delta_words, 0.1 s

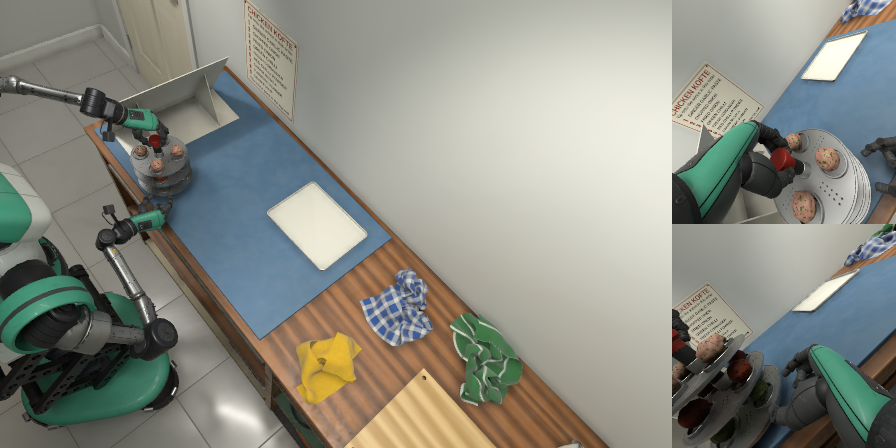R -408 1293 828, 3 29 96, 100 0 -3, 29, tips 15 16 124, 15 78 126, 6 43 74, -10 40 66, -21 39 59. L -418 1141 934, 5 100 8, -94 7 -33, 17, tips 16 -35 123, 24 -67 125, 5 -67 125, -10 -43 56, -22 -42 51. Base. Camera 1354, 11 85 51, 99 -13 0

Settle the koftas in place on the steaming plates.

R left 1 up 4 away 13 tipaway 2 cw 1t500500500m500500500r500500500l500500500 L left 1 up 8 near 2 tipaway 0 close 15t503469484i498517495m500516492r500500500l501501501 B500500500
